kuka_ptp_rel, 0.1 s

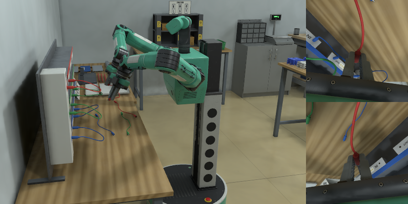R joints 119 24 -105 118 -94 84 -45, 525 -64 252, 43 -13 -89, 64 74 20, 12. L joints 131 49 -120 129 -97 74 -58, 523 223 255, 47 9 -88, -63 73 -26, 11. Torso joints 564. Base. Camera 623 1912 822, -18 -92 -33, -98 19 0

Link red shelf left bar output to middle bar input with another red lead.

R: PTP_REL {A1 0.45, A2 -1.24, A3 2.03, A4 -2.49, A5 0.75, A6 -0.73, A7 -4.24}
R: GRIP(0.5)
L: PTP_REL {A1 0.96, A2 3.12, A3 1.44, A4 -1.82, A5 2.44, A6 -0.75, A7 -8.36}
L: GRIP(0.4)
